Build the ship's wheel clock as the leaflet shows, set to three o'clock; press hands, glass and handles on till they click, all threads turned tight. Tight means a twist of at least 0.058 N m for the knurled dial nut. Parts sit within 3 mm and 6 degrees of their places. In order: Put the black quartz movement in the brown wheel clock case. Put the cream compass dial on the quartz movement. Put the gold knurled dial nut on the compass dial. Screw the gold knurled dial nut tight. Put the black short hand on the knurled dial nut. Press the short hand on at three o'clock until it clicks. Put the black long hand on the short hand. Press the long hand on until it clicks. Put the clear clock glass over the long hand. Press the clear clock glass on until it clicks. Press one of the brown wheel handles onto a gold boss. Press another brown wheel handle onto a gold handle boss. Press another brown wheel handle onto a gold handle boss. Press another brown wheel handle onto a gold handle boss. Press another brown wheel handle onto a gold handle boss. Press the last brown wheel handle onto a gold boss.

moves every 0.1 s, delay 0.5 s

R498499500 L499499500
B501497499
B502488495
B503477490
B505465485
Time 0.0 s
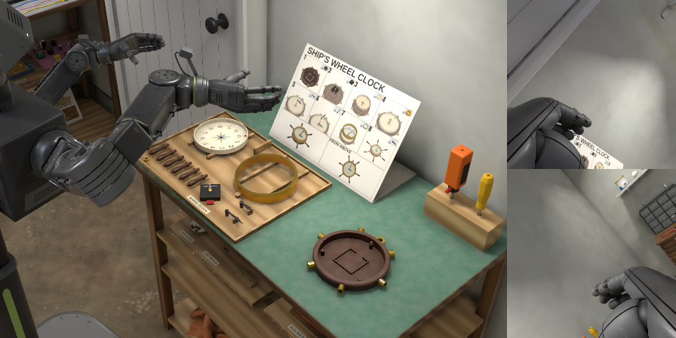C538 R499690563576509564564500423081t513490603i518589604m503590605r489590602l476588586e429686483 L424725661578498438441527424081t513510603i518411604m503411605r489410602l476412586e322785658

B507455481
R503501496 B508447477
B508441474
B509438473
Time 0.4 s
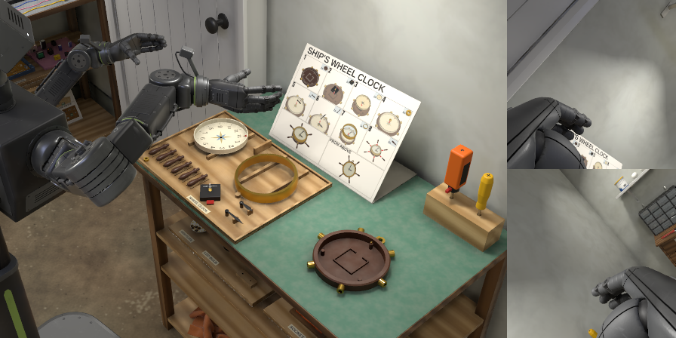C538 R500689561577509563564500423081t513490603i518589604m503590605r489590602l476588586e430685482 L426725660578498437440527425081t513510603i518411604m503411605r489410602l476412586e325785657

L498499498 B509437473
B509438474
B508442475
B507449478
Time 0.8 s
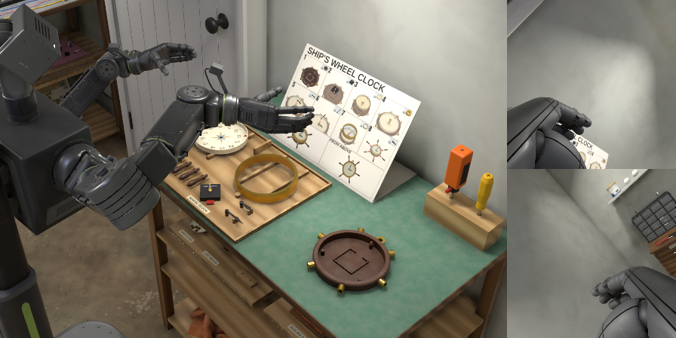C538 R518690541580510559559500419081t513490603i518589604m503590605r489590602l476588586e441686468 L449725644574498433436527428081t513510603i518411604m503411605r489410602l476412586e345785649

B506458481
B505468486
B503479491
hold
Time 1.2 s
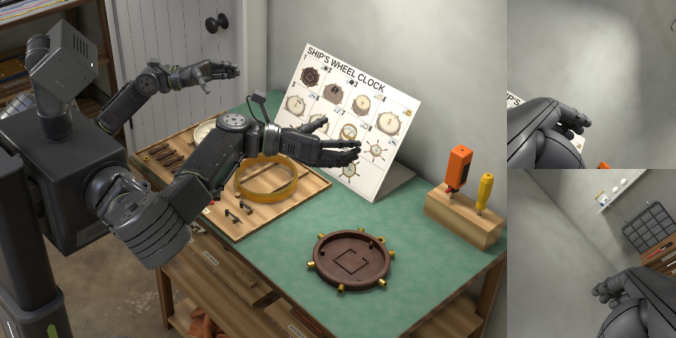C538 R538690513585510552553500415081t513490603i518589604m503590605r489590602l476588586e455686447 L477725621569498427431527433081t513510603i518411604m503411605r489410602l476412586e373785635

hold
hold
hold
hold
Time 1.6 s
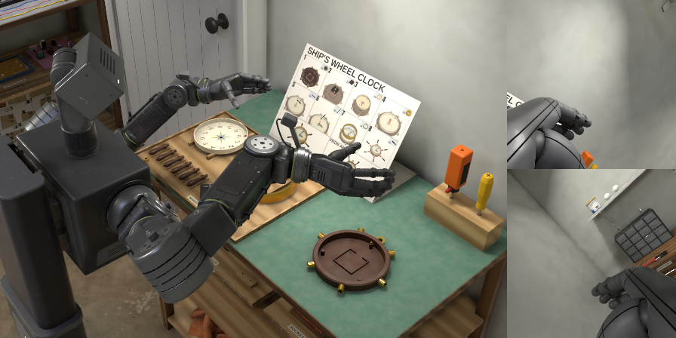C538 R549690495587509548548500412081t513490603i518589604m503590605r489590602l476588586e464685431 L494725606565498424427527437081t513510603i518411604m503411605r489410602l476412586e392785623

hold
hold
hold
hold
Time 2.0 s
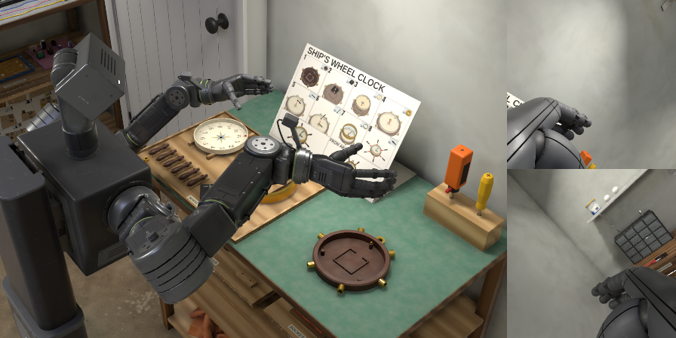C538 R549689495587509548548500412081t513490603i518589604m503590605r489590602l476588586e465685429 L494725606565498424427527437081t513510603i518411604m503411605r489410602l476412586e395785622

Lm500501500
Li498500500m500513500r500507501l500501501
Li497500500m500540488r500532497l501517506
Li496500500m501546471r501553476l505544499
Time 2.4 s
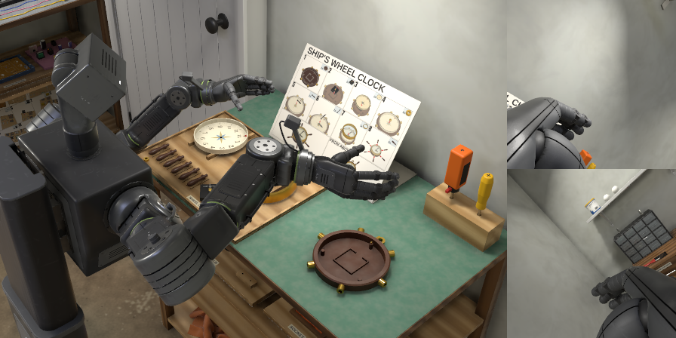C538 R550690494587509548548500412081t513490603i518589604m503590605r489590602l476588586e465686429 L495725605565498424427527437081t513510603i518411604m503411605r489410602l476412586e395785622

Li497500500m502535461r502546460l506552476
Lm502515469r501523459l504535460
Lr501504476
Lr500500493l500501487
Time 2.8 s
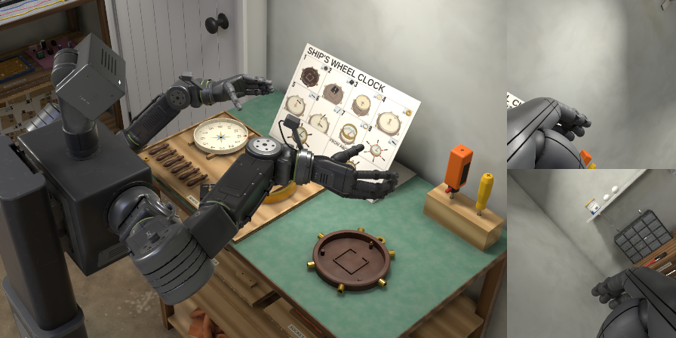C538 R550690494587509548548500412081t513490603i518589604m503590605r489590602l476588586e465685429 L495725605565498424427527437081t513510603i517411604m503419605r489415603l476413586e395785622

Lr500500498l500499496
Rm500499500 Lr500500498l500499498
Ri498500500m500487500r500493501l500499501 Ll500499498
Ri497500500m500460488r500468497l501483506 Ll501500499
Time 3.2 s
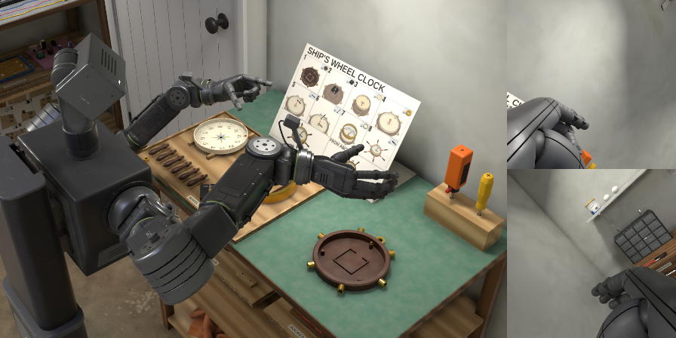C538 R550690494587509548548500412081t513490603i518589604m503590605r489590602l476588586e465685429 L495725605565498424427527437061t513510603i513411604m505463565r491467561l482468559e395785622

Ri496500500m501454471r501447475l505456499
Ri497500500m502465461r502455458l506448476
Rm502485469r501477462l504465460
Rl501489469
Rl500501486
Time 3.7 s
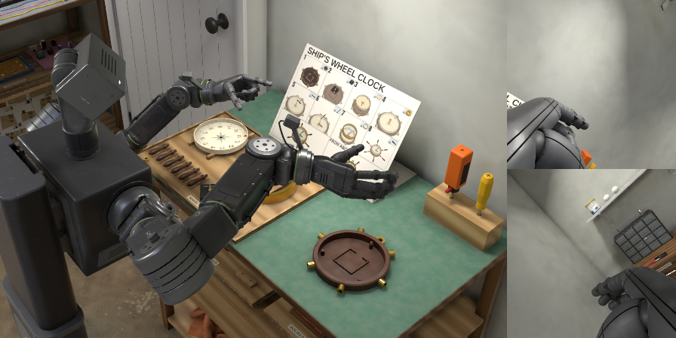C538 R550690494587509548548500412081t513490603i517589604m503581605r489585603l476587586e465685429 L495725605565498424427527437061t513511603i513411604m505463563r491466556l482467551e395785622

Rr501500498l500500496
Rr500501496l501500497 B501502504
Rr500501496 B502506516
Rr500500498 B503510527
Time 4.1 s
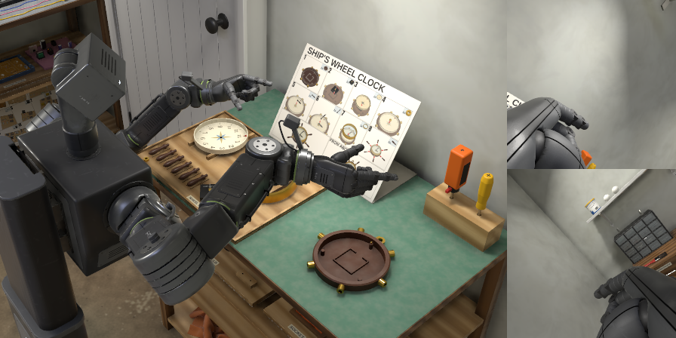C538 R550690494587509548548500412061t513490603i513589604m505537565r491533562l482532559e465685429 L495725605565498424427527437061t513511603i513411604m505463562r491466556l482467551e395785622

Rr500500499 B503511528
B502507517
hold
hold
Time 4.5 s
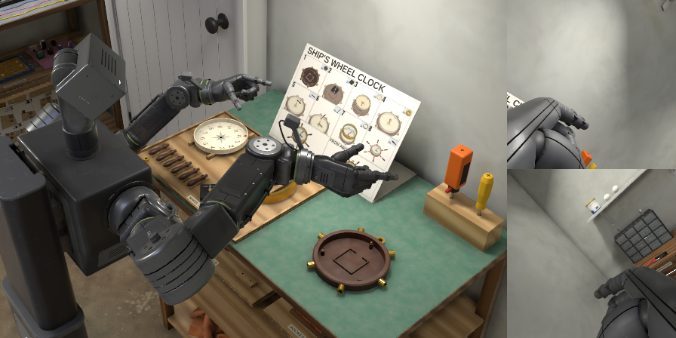C538 R550690495587509549549500413061t513489603i513589604m505537563r492534557l482533551e466685429 L494725606565498424428527437061t513511603i513411604m505463563r491466556l482467551e395785622

hold
hold
hold
hold
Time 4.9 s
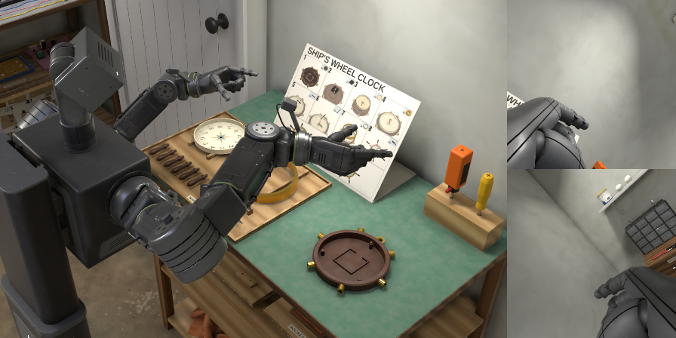C538 R549689510584510554554500416061t513489603i513589604m505537563r492534556l483533550e470685438 L487725617570498429432527432061t513511603i513411604m505463562r491466556l482467551e386785625

hold
hold
hold
hold
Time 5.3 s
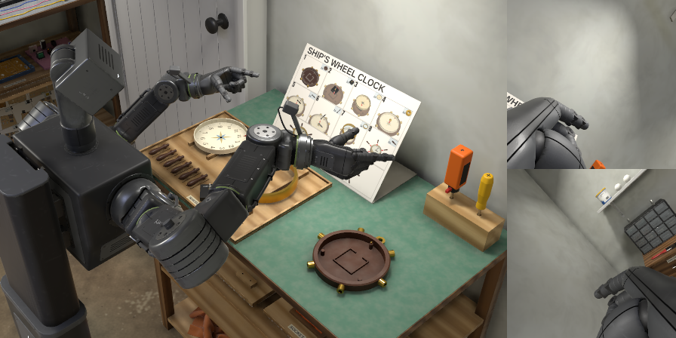C538 R550690508584509554554500416061t513489603i513589604m505537563r492534556l482533550e470686437 L487725615570498429432527432061t513511603i513411604m505463562r491466556l482467551e386785625

hold
L496503506501500501500t500495501i500504501
L492508514503501504500t500490501i500510501
L487518529506502508500t500492501i500508501
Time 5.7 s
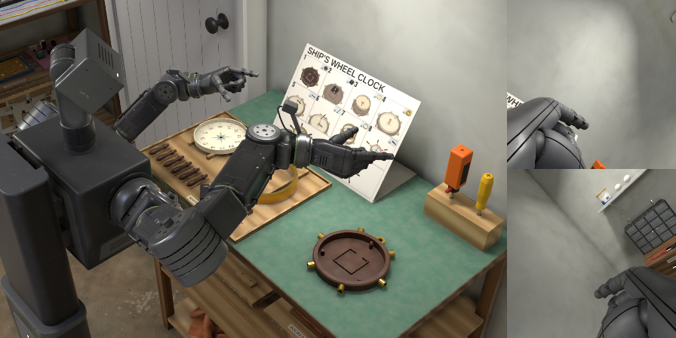C538 R549690508584509554554500416061t513489603i513589604m505537563r492534556l482533550e470686437 L487725615570498429432527432061t513511603i513411604m505463562r491466556l482467551e386785625

L482526542509503511500t500494500i500506500
L478532552511503513500t500495500i500505500
L475535557513504514500t500489501i500512501m500500499r500500499l500500499
L474536558513504515500t500498500i500502500m499500500r501500500
L474536558513504516500r501500500
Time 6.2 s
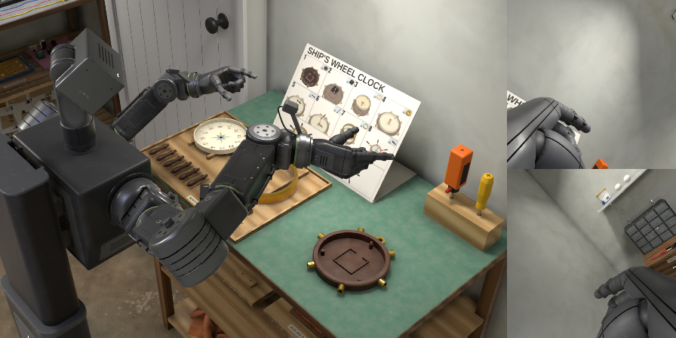C538 R550690508584509554554500416061t513489603i513589604m505537563r492534556l482533550e470686437 L486727617570501428431527433050t513504604i513419605m505463562r491466556l482467551e385784626

L475536558513504516500t500503499r500500501
L475536559514504516500t500501500r499500500
L475536558514504516500m501500500
L475537558514504516500
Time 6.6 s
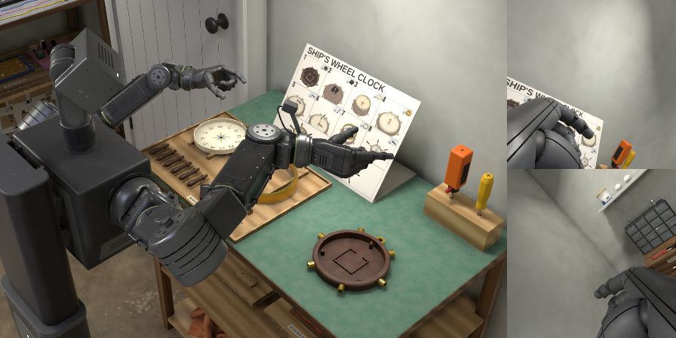C538 R549690508584509554554500416061t513489603i513589604m505537563r492534556l482533550e470686437 L480737633566519427425524438037t513495605i513428606m505463562r491466555l482467550e374778633

L475537558513504516500
L476537557513504516500
L476537557513503516500e509472516
L476537556514503516500e509466518
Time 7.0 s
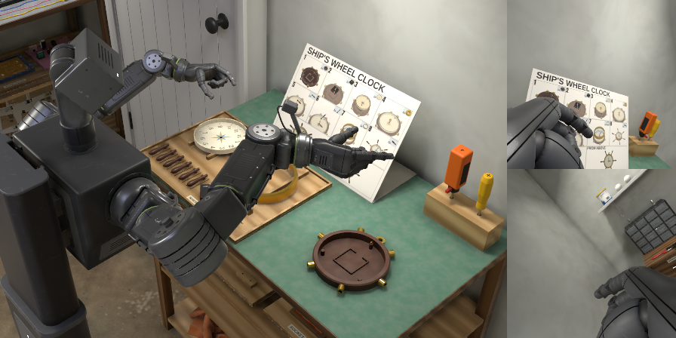C538 R549690508584509554554500416061t513489603i513589604m505537563r492534556l482533550e470686437 L472750651558540429419519445041t513497604i513425605m505463562r492466556l482467550e369772638

L476537556514503516500e511461518
L477535555514503515500e518461516
L481528545511502513500e521469511
L485521534509501510500
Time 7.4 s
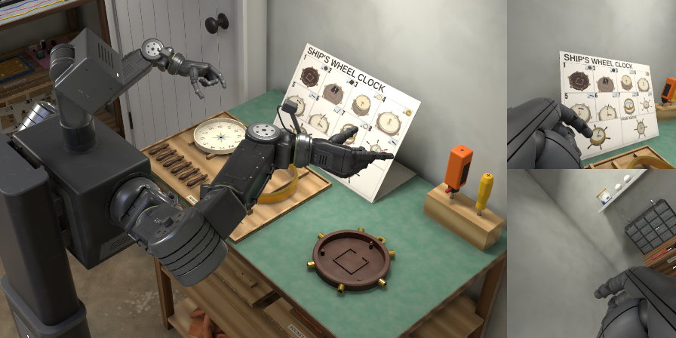C538 R549690508584509554554500416061t513489603i513589604m505537563r492534556l482533550e470686437 L464762670546558433414512451041t513497605i513424605m506463562r491467555l482467550e370766642

L491512519
hold
hold
L499500500501500501500
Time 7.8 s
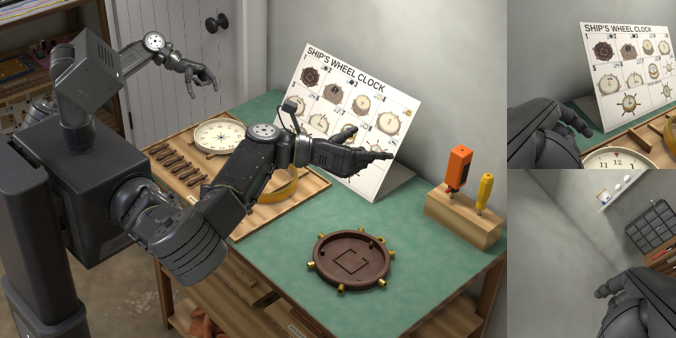C538 R549690508584509554554500416061t513489603i513589604m505537563r492534556l482533550e470686437 L457775687533573440410504456041t513497605i513424605m506463562r491467555l482467550e374755647

hold
hold
hold
R500503500502499501500
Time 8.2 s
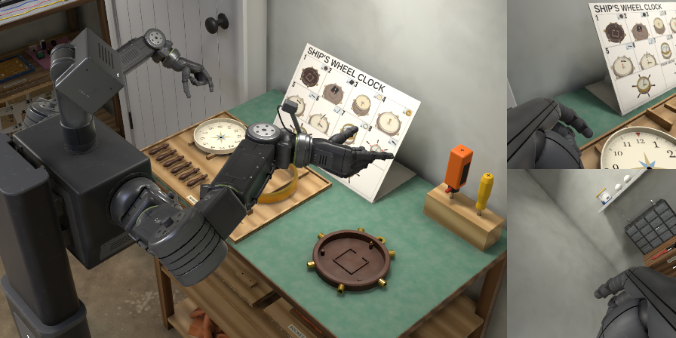C538 R549690508584509554554500416061t513489603i513589604m505537563r492534556l482533550e470686437 L454779694527578444410500457041t513497605i513424605m506463562r491467555l482467550e379750649

R502510501506498505500
R504523505513495511500e509511496
R506537510522492519500e514518494
R505552519531488527500e519527492
R502563530541485535500e525536492
R494570545550483543500e531544494
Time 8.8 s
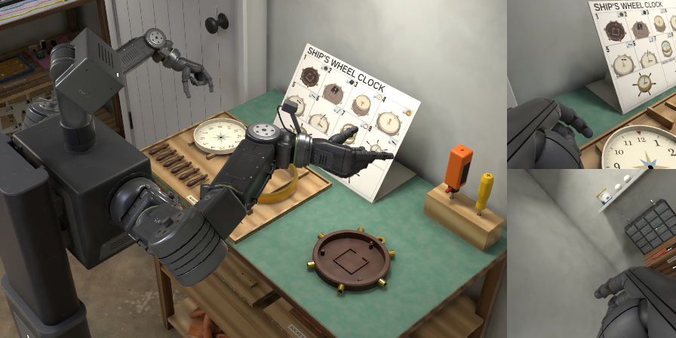C538 R549690509584509554554500416061t513489603i513589604m505537563r492534556l482533550e470686437 L454779694527579444410500457041t513497605i513424605m506463562r491467555l482467550e379749649

R483572561558482552500e538551499
R468566578565482561500e544556505
R453554593570482571500e550561515
R438537604571483581500e554560525
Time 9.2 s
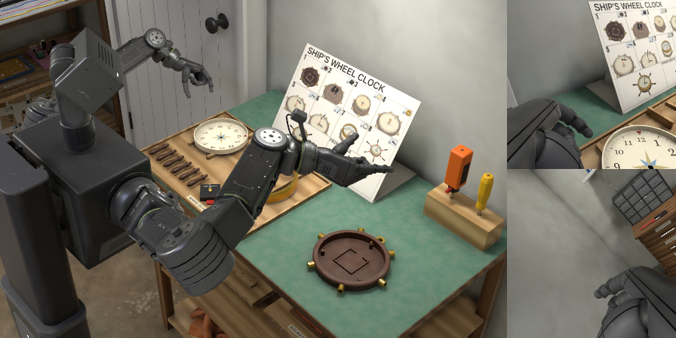C538 R551700512578512562558525422061t513489603i513589604m505537563r492534556l482533550e474691436 L454779694527579444410500457041t513497605i513424605m506463562r491467555l482467550e379749649

R427516609570484592500
R420497608564485603500e560556552
R418481604554485612500e559550566
R421473599541486618500e556539581
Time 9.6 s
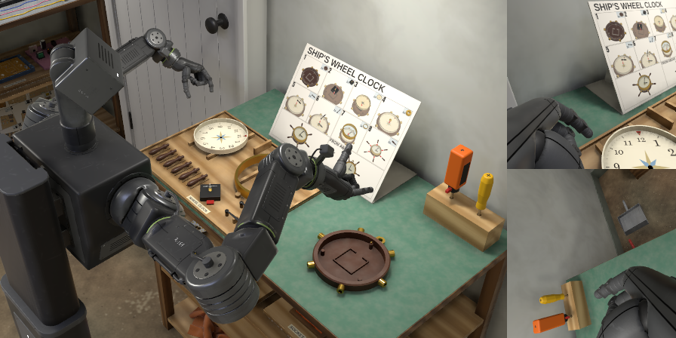C538 R547722529560505580539586466061t513489603i513589604m505537562r492534556l482533550e484705434 L454779694527579444410500457041t513497605i513424605m506463562r491467555l482467550e379749649

R426473596526487621500
R431482595509488621500
R434496595494491619500e534504611
R434514593480494614500e522495614
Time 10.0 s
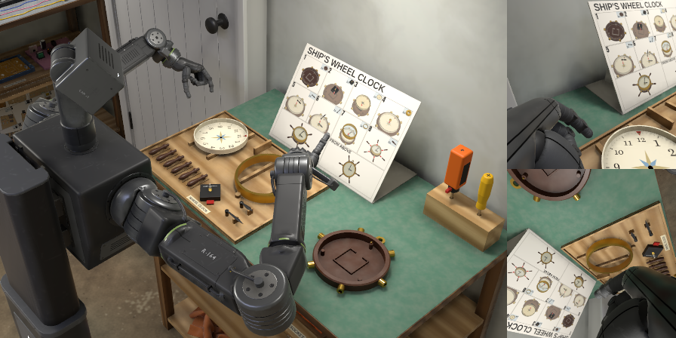C538 R526730562548490587451579537061t513489603i513589604m505537562r492534556l482533550e502724444 L454779694527579444410500457041t513497605i513424605m506463562r491467555l482467550e379749649

R432534588468500605500e509487614 L499499499
R430554578458507594500e497477610
R428570564451515582500e484470606 Le504499500
R431583546446523568500e474463598
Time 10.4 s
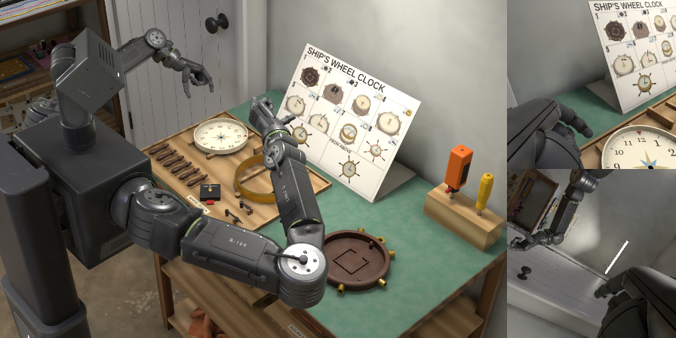C538 R503723592535514593416461537061t513489603i513589604m505537562r492534556l482533550e518733470 L454779694527579445410500457041t513497605i513424605m506463562r491467555l482467550e379749649

R438590526445531553500e464460591
R450592506446538537500e456460583
R463587488449542523500e451460573
R477578475454544511500e447463564
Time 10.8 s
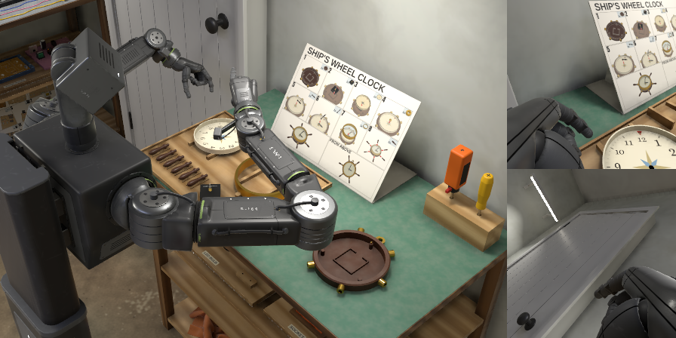C538 R481732621486555582497417555061t513489603i513589604m505537562r492534556l482533550e523731505 L454779695527579444410500457041t513497605i513424605m506463562r491467555l482467550e378750649

R490565466460544501500e445465555
R500552461467543494500e447472546
R507538460473540489500e449476538
R510527462479535486500e454482531
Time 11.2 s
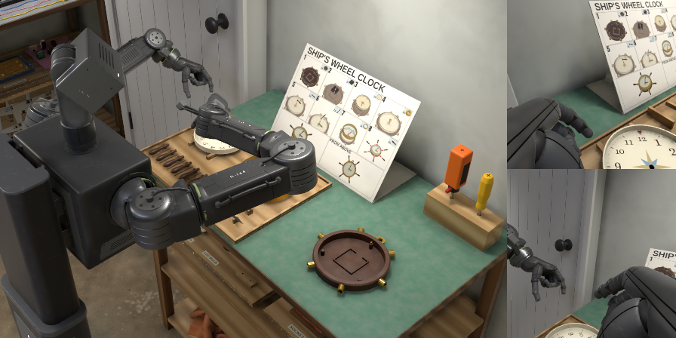C538 R460759632459575551556477579061t513489603i513589604m505537562r492534556l482533550e514720534 L453779695527579444410500457041t513497605i513424605m506463562r491467555l482467550e378750649

R511517467484529485500e460485524
R510510473488523487500e468490518
R508505480492516489500e476494513
R505502488495510493500e485497508
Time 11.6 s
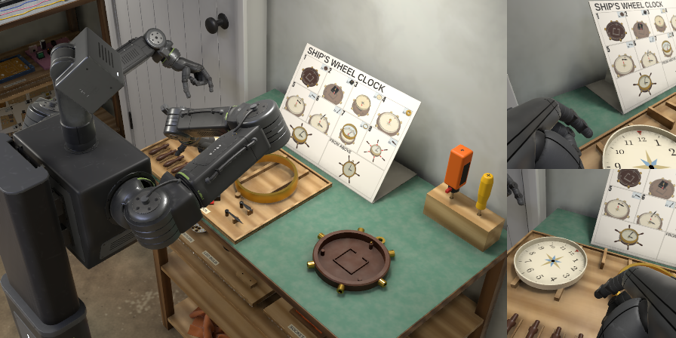C538 R455783623470591530587513547061t513489603i513589604m505537562r492534556l482533550e498710552 L454779695527579444410500457041t513497605i513424605m506463562r491467555l482467550e379750649

hold
hold
hold
R500499498
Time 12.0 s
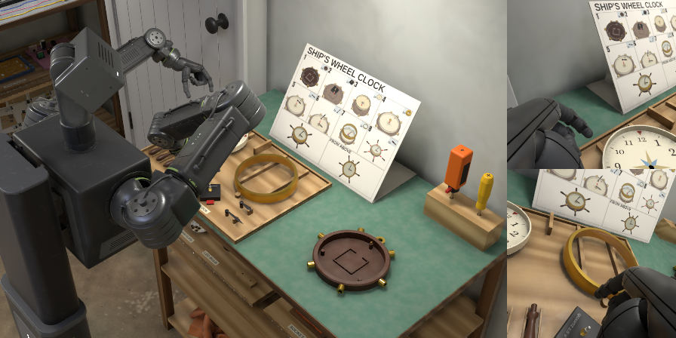C538 R459790612492598518599506512061t513489603i513589604m505537562r492534556l482533550e485704560 L454779695527579444410500457041t513497605i513424605m506463562r491467555l482467550e379750649

hold
hold
R504505500t500504501i500496501
R509510502t500505501e506513501
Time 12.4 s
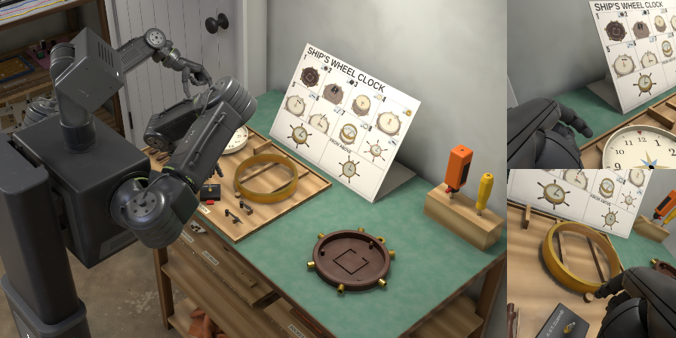C538 R460791609499599514600500504061t513489603i513589604m505537562r492534556l482533550e481703562 L454779695527579444410500457041t513497605i513424605m506463562r491467555l482467550e379750649

R513515503i500495501e510518500
R514515503501501500500t500503501i500497501e512519499
R510512501t500511502i500488502m500500499r500500499l500500499
Rt500503500i500497500m499500500
Rt500507501i500493501
R500500499500500500500t500519500i500482500m500500498r500500498l500500498
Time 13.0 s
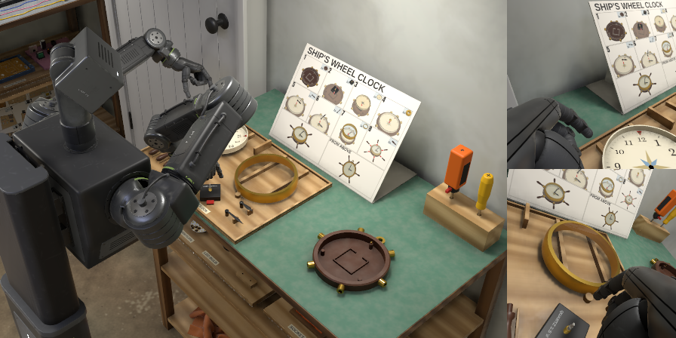C538 R461792610499599514600500504056t513493604i513586605m505537562r492534556l482533550e482704562 L453779695527579444410500457041t513497605i513424605m506463562r491467555l482467550e379750649

Rt499500500i500499500m501500500r500500501l500500501
Rt500507500i500493500m501500499r500500499l500500499
R500500499t500488498i500514498m500500501r500500501l500500501
R500505499
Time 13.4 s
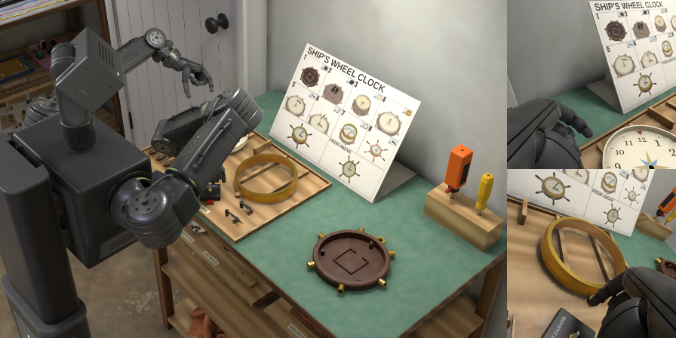C538 R465796611499599514600500503043t513501606i513577607m505537562r492534555l482533550e485709562 L454779695527579444410500457041t513497605i513424605m506463562r491467555l482467550e379750649

R500512499
R500519498
R500523498e501521504
R500521498t500499500e501523504
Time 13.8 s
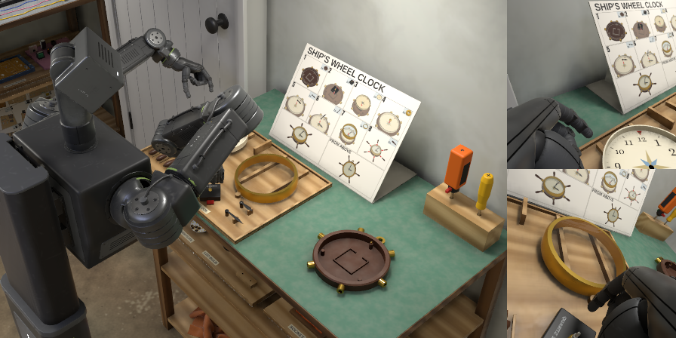C538 R465796611499599514600500503034t512507606i513570607m506537561r492534555l482533549e485709562 L454779695527579444410500457041t513497605i513424605m506463562r491467555l482467550e379750649

R500517498
R500512499
R500508499
hold
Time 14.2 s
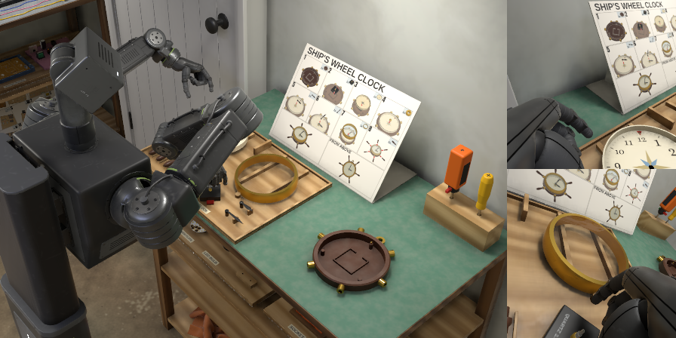C538 R465799611499599514600500503047t513499604i513580605m505537562r492534555l482533550e485711563 L454779695527579444410500457041t513497605i513424605m506463562r491467555l482467550e379750649

hold
hold
Rt500503500i500496500
Rt500509500i500494500
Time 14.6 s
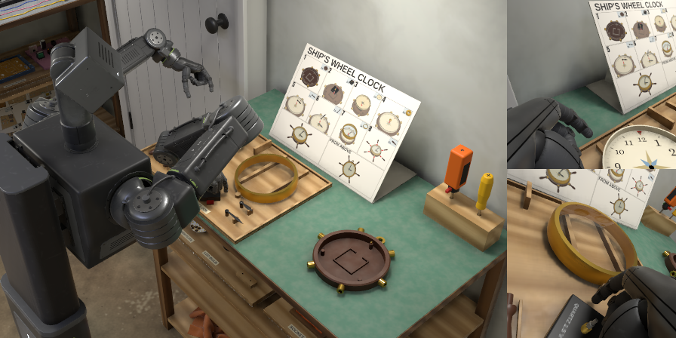C538 R465806611499599514600500503048t513498604i513581605m505537562r492534555l482533550e485717563 L454779695527579444410500457041t513497605i513424605m506463562r491467555l482467550e379750649

Rt500511500i500494500
Rt500505500i500494500
Rt500504500i500494500
Rt500502500i500496500
Rt500507500i500493500m500500499r500500499l500500499
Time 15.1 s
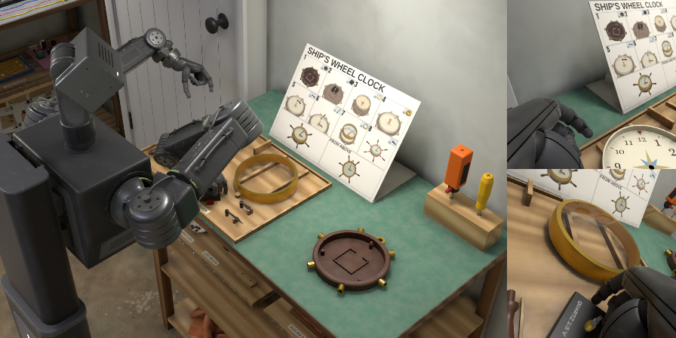C538 R465807611499599514600500503045t513500604i513578605m505537562r492534555l482533550e485718564 L454779695527579444410500457041t513497605i513424605m506463562r491467555l482467550e379750649

Rt501512499i501489500m500500497r500500497l501500498
Rt501512499i501488500
Rt501514499i501487499m500500497l501500498
Rm500500497r500500498l500500498
Rr500500498
Rm500500497r500500498l500500498
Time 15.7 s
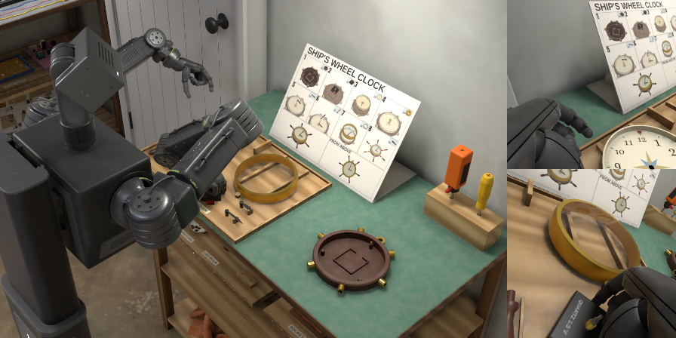C538 R465807611499599514600500503035t512507604i513572605m505537562r492534555l482533549e485718564 L454779695527579444410500457041t513497605i513424605m506463562r491467555l482467550e379750649

hold
Rm500500498r500500498l500501498
Rm500500498r500500498
hold
R500499498
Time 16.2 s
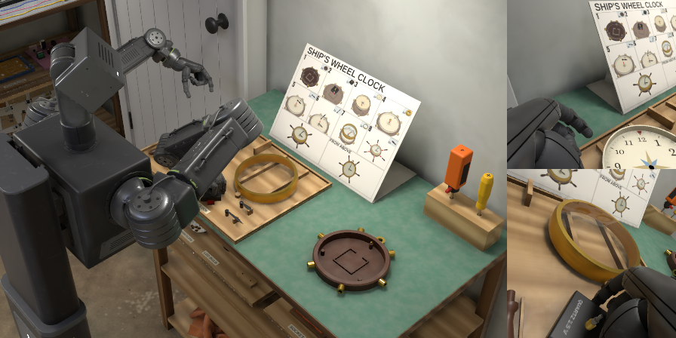C538 R465807611499599514600500503034t513508604i513571605m505537556r492533551l482533546e485718564 L454779695527579444410500457041t513497605i513424605m506463562r491467555l482467550e379750649

R499498497m500501499r500501499l500501499
hold
hold
R500499498
Rr500501499
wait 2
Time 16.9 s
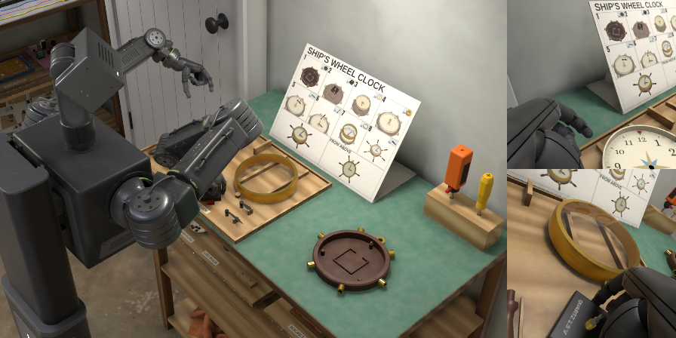C538 R465807611499599514600500503034t513508604i513571605m505537553r492533549l482534544e485718564 L454779695527579444410500457041t513497605i513424605m506463562r491467555l482467550e379750649

R501494498500499500500
R503486497500497500500i500487499r499501500
R507474494500495500500
R511465491500492500500
R517465487500487500500e526476475
R522470483500483500500e530475469
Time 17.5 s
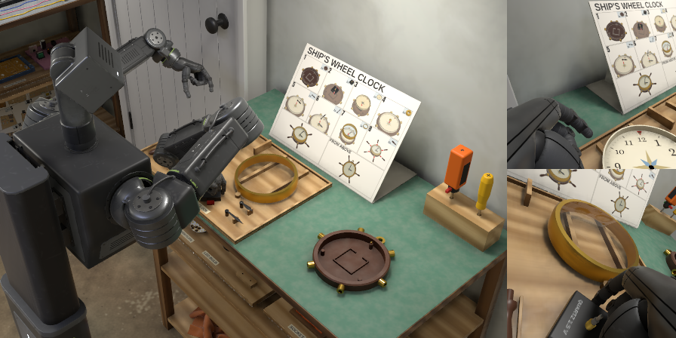C538 R465807610499599514600500503034t513508604i513571605m505538553r492535547l482535543e485718563 L454779695527579444410500457041t513497605i513424605m506463562r491467555l482467550e379750649

R529480479500479500500e532477464
R533489475500477500500e533479460
R536494474500475500500e535485455
R536496473500474500500e541496447
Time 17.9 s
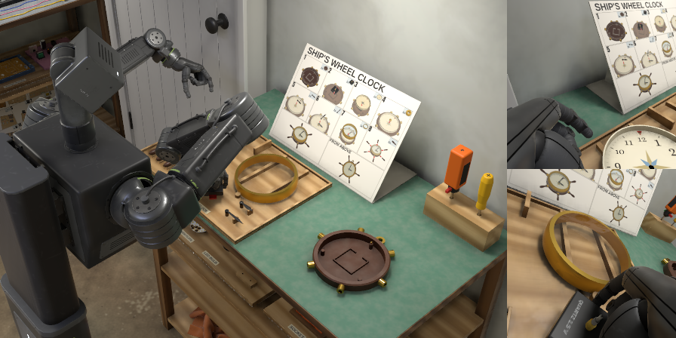C538 R467799609499599514600500509034t513508604i512571605m505538553r491536547l482535543e488713561 L454779695527579444410500457041t513497605i513424605m506463562r491467555l482467550e379750649

R537497472500474500500e540500442
R536497472500474500500e539505437
R536498472500474500500e536511432
R536497472500474500500e533517426
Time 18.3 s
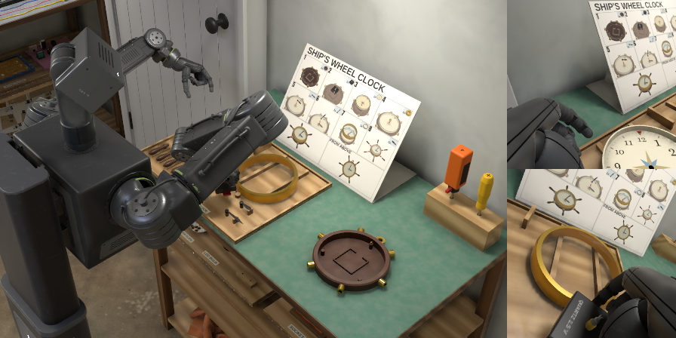C538 R476793603496599513595500531034t513508604i512571605m505538553r491536547l482535543e498705550 L454779695527579444410500457041t513497605i513424605m506463562r491467555l482467550e379750649

R536498472500474500500e528522423
R537498473501474500500e521522423
R537498473501474500500e513521429
R537499473500474500500e507518435
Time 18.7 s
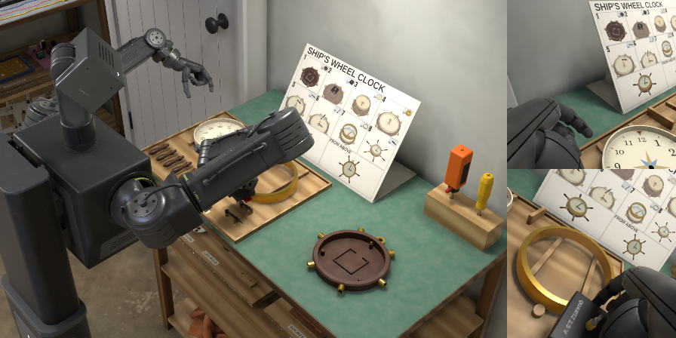C538 R487792595492599511583500556034t513508604i512571605m505538553r491536547l482535543e510704533 L454779695527579444410500457041t513497605i513424605m506463562r491467555l482467550e379750649

R536499473500474499500e502514443
R536499474500474499500t500513499e498509452
R536499474501474500500e496505460
R536499475501474500500e496506467
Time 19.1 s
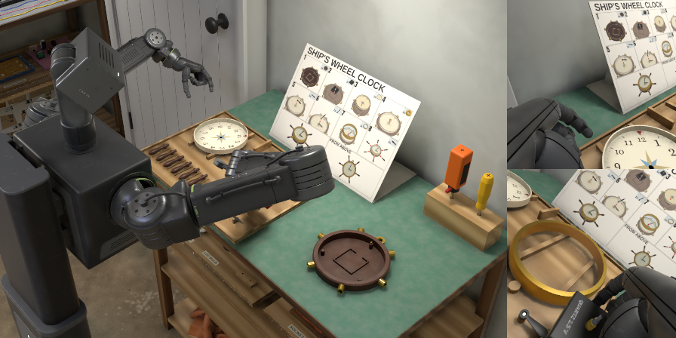C538 R499791587489599509564501577034t513508604i512571605m505538553r491536547l482535543e520709510 L454779695527579444410500457041t513497605i513424605m506463562r491467555l482467550e379750649

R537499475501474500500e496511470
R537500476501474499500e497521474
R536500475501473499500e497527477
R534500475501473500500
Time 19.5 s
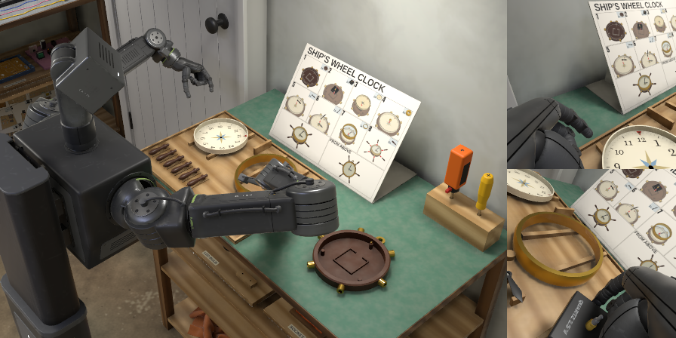C538 R510792579487599504540501592034t512508604i512571605m505538553r491536547l482535543e522714491 L454779695527579444410500457041t513497605i513424605m506463562r491467555l482467550e379750649

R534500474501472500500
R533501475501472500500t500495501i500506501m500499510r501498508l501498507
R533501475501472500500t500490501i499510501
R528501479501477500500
